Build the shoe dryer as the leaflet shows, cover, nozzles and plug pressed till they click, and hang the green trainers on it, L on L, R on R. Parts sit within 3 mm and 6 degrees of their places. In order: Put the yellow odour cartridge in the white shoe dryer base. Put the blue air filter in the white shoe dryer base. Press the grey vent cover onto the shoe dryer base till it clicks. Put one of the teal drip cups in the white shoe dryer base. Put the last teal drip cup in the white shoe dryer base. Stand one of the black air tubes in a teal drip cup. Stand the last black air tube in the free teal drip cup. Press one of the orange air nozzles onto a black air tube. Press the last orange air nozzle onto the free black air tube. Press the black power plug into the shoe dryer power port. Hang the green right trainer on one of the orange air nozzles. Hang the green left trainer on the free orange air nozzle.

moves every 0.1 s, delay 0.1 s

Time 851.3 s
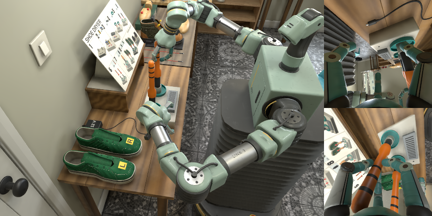C547 R497671489467594505539519410023t500479646i517509645m484510645e552640541 L507706426527578556404524513111t500564647i555468647m445468647e523660330

Rt500492501 L525522506494506488500
R501499499t500494501 L511520502
L504514500
Ri501501500m498501500
hold
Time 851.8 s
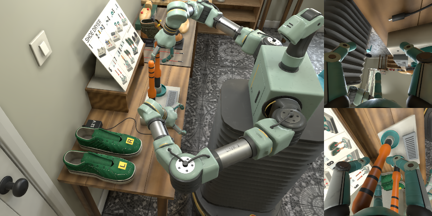C547 R497671489467594505539518410044t500470647i527515646m474515646e552640541 L518714428546576545411543517111t500564647i555468647m445468647e520664338

R502496500 L501500500
R503491500
R505480500
R507468499
R513452498
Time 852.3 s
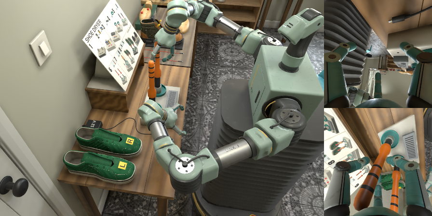C547 R497669489467594505539518410046t500469647i527515646m473516646e552638541 L518715429546577545411543517111t500564647i555468647m445468647e520664338

R521443497498498500500
R537449495495495500500
R552465493491491499500
R557492488488488499500
R552516482485486499500e503542520
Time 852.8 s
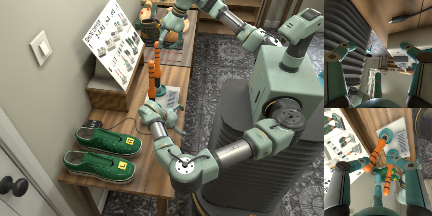C547 R507650487466594499543515411046t500469647i527515646m473516646e557627542 L518715428546576545411543517111t500564647i555468647m445468647e520664338

R536540474484486500500e492564513
R522557466483485500500e487577505
R512568461483485501500
R508571459483485501500
R508571459483486502500
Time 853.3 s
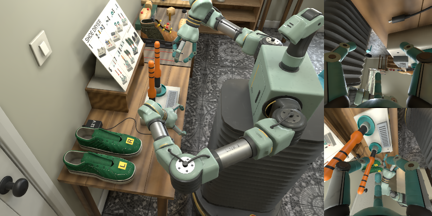C547 R521665475469591473560497420046t500469647i527515646m473516646e556650547 L518715429546577545411543517111t500564647i555468647m445468647e520664338

R508567461484487503500 L501498500
R507556467487489503500
R505541476490492503500
R503523486
R502510493497498501500
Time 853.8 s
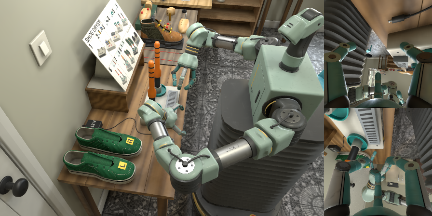C547 R523689461472583451572485433046t500469647i527515646m473516646e558680545 L518715429546577545411543517111t500564647i555468647m445468647e520664338

hold
hold
R501499500
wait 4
L501499501
hold
hold
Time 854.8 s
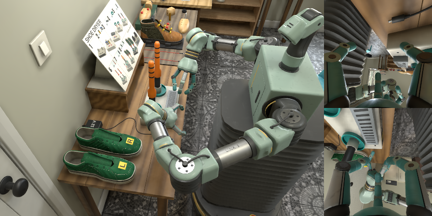C547 R523694458472580447574483435046t500469647i527515646m473516646e559684545 L518715429546577545411543517111t500564647i555468647m445468647e520664338

hold
hold
L501505499
L501513498500499501500
L501521498
L501526499
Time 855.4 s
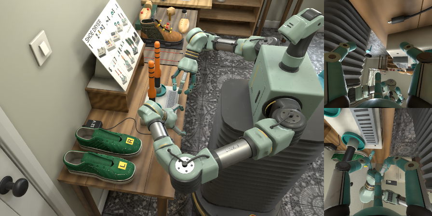C547 R523694458472580447574483435046t500469647i527515646m473516646e559684545 L518715429546577545411543517111t500564647i555468647m445468647e520665338

L501528500
L501528499
L500521494
L499512489
L498504484
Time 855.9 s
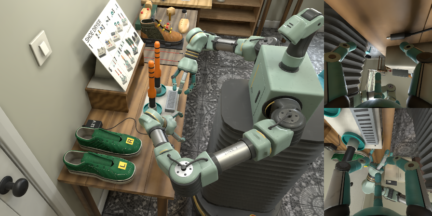C547 R523694458472580448574483435046t500469647i527515646m473516646e559684545 L518727428545577546411542517111t500564647i555468647m445468647e521671338

L497500482
L497498482
L497496483
L499488489
L499481495497501500500
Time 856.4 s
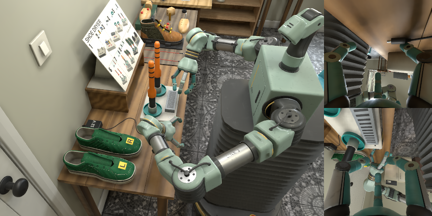C547 R523694458472580447574484435046t500469647i527515646m473516646e559684545 L516728422545577546411542516111t500564647i555468647m445468647e523671333

L494478501489506503500
L486480503480511505500
L476486503472516507500
L470492502469517507500
L469497502470517506500
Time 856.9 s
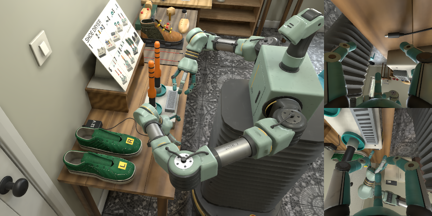C547 R523694458472581448574484435046t500469647i527515646m473516646e559684545 L513722420545583532411541517111t500564647i555468647m445468647e518660342

L473500501474514504500
L482499500482510502500
L491497499
hold
L501497499499500501500
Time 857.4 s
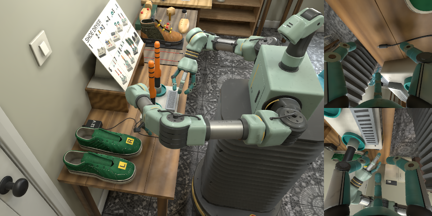C547 R523694459472580447574483435046t500469647i527515646m473516646e559684545 L502722420542591491412542521111t500564647i555468647m445468647e512649366

hold
L501498500
hold
hold
hold
hold
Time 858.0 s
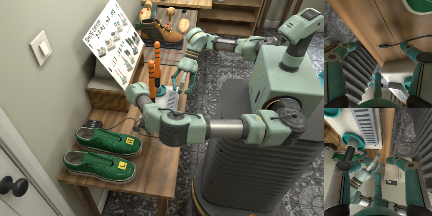C547 R523694458472580447574483435046t500469647i527515646m473516646e559684545 L502721420541591490412542520111t500564647i555468647m445468647e512649367

Lt500503500i503498500m497498500
Lt500509501i508495501m492495501
Lt500515500i513493500m488493500
Lt500513500i512493500m488493500
Li508495499m492495499
Lt500504499
hold
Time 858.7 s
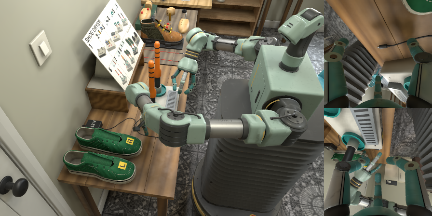C547 R523694458472580447574483435046t500469647i527515646m473516646e559684545 L502721420541591490412542520142t500579647i569460647m431460647e512649367

hold
Lt500495500i496502500m503502500
Lt500487500i489506500m510506500
L502500500500501500500t500487500i490506500m510506500
Lt500490500i491506500m509506500
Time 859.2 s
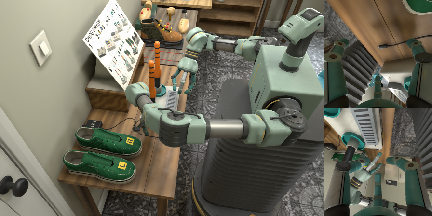C547 R523694458472580447574483435046t500469647i527515646m473516646e559684545 L502721420541591490412542520142t500578647i568460647m431460647e512649367

L502500500500502501500t500494500i490506500m509505500
L501500500501502501500t500496500i490506500m509505500
L501501500501503502500t500496500i490506500m509505500
L501501500501503501500t500494500i490506500m509505500
L501502500501503502500t500493500i490506500m510506500
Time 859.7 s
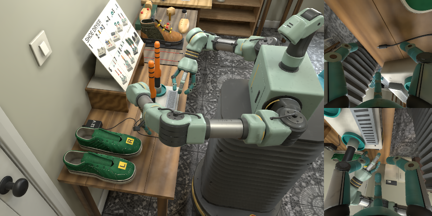C547 R523694458472580447574483435046t500469647i527515646m473516646e559684545 L502722420540591490412541523105t500563647i550471647m448470647e512649367

L501502501500504502500t500492500i490506499m510506500
L501503501501504502500t500492500i490506494m510506497
L501503501501505502500t500491500i490506490m510506492
L501503501501505502500t500492500i489506488m510506489
L502503501501505502500t500489496i490506491m511506489
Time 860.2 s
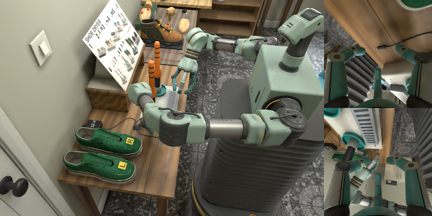C547 R523694458472580447574483435046t500469647i527515646m473516646e559684545 L502723420537592489412539528072t500551647i534481641m464479644e512649367

L502503501500505502500t500488492i490505496m510506493
L501503501500504502500t500488489i491505498m509505496
L501503501501504502500t500488490i495503500
L501502501501503502500t500490493i496502499m505503499
L501502500501503501500t500493497i498501500m504502500
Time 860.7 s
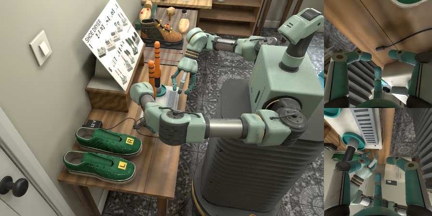C547 R523694458472580447574483435046t500469647i527515646m473516646e559684545 L502725421534593487413537533041t500535637i521488633m477487633e512649368

L501501500500503501500t500495499
Lt500496500
L501500500500502501500t500496500
Lt500497499i498501499m502501499
Lt500496498i495503497m504503497
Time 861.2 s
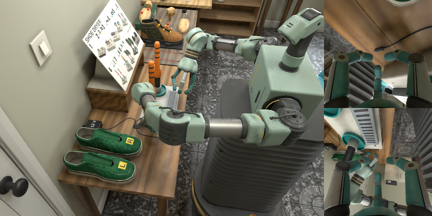C547 R523694458472580447574483435046t500469647i527515646m473516646e559684545 L502726421532594486414535537028t500524633i518489633m482489633e512649369

Lt500499499i499501499m501501499
Lt500499501i502499501m498499501
hold
Lt500500501i502499501
hold
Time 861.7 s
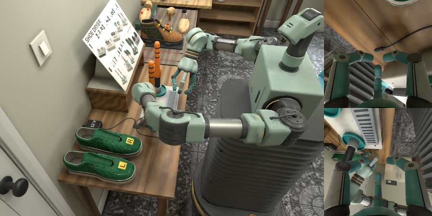C547 R523694458472580447574483435046t500469647i527515646m473516646e559684545 L502726421532594486414535538024t500521632i517490632m483490632e512649369

hold
Lt500492506
Lt500489503
Lt500483494
Lt500481490
Lt500482488
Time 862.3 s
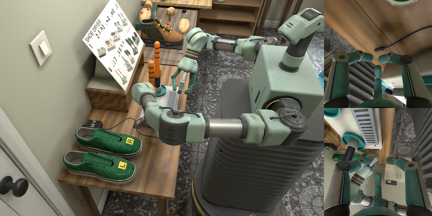C547 R523694458472580447574483435046t500469647i527515646m473516646e559684545 L502726421532594486414535538016t500506632i518489632m482490632e512649369

Lt500483487
Lt500484486
Lt500486485
Lt500487484
Lt500490487
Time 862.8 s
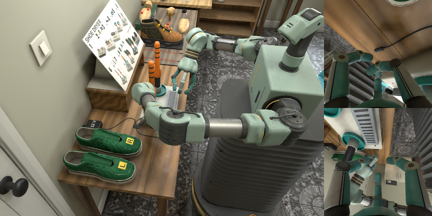C547 R523694458472580447574483435046t500469647i527515646m473516646e559684545 L502726421532594486414535538025t500480611i518489632m482490632e512649369

hold
hold
L502503499
L502507499
L502515499t500500501
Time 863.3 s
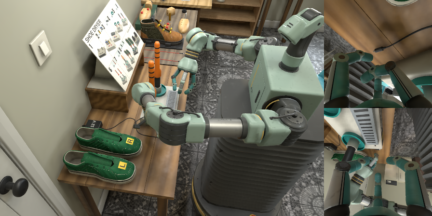C547 R523694458472580447574483435046t500469647i527515646m473516646e559684545 L502727421532594486414535538031t500472601i518489632m482490632e512649369

L501520499t500500502
L501523499500500501500
L501522499
L501518499
L501513499
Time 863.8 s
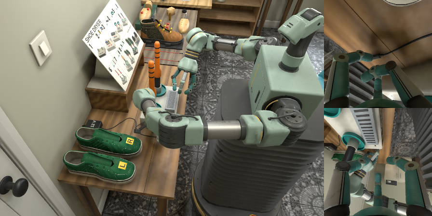C547 R523694458472580447574483435046t500469647i527515646m473516646e559684545 L502735421531594486414534538031t500472603i518489632m482489632e512655369

L501508500
L501505500t500500499
L501503500
Lt500499500
Lt500500501
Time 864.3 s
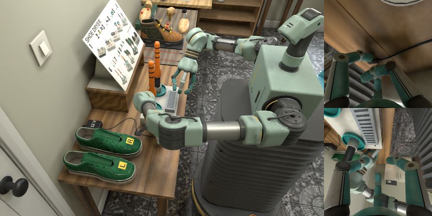C547 R523694458472580447574483435046t500469647i527515646m473516646e559684545 L502739421531594486414534538031t500472602i518489632m482490632e512657370

hold
hold
Li494504502m506504502
Li492505499m508505499
Lt500500499i491505498m509505498
Li490506495m510505495
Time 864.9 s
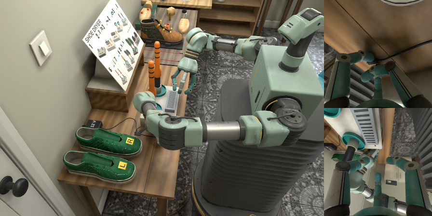C547 R523694458472580447574483435046t500469647i527515646m473516646e559684545 L502739421531594486414534538025t500472603i514492634m486492634e512658370

Li489505494m511505494
Li489504493
L501499499t500500501i489502494m511502494
Lt500500498i489501494
hold
hold
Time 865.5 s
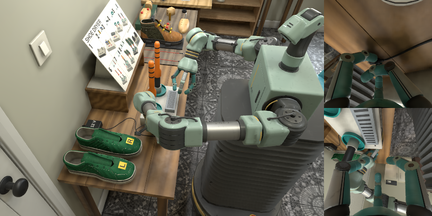C547 R523694458472580447574483435046t500469647i527515646m473516646e559684545 L502739421531594486414534538020t500472601i512497633m488496633e512658370

L501497499
L501494499
L501487499
L501481500
L501480500
L502483500
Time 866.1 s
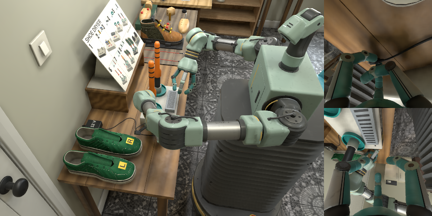C547 R523694458472580447574483435046t500469647i527515646m473516646e559684545 L502736421531594486414534538020t500472600i512497633m488496633e512656369

hold
L501494499
hold
hold
hold
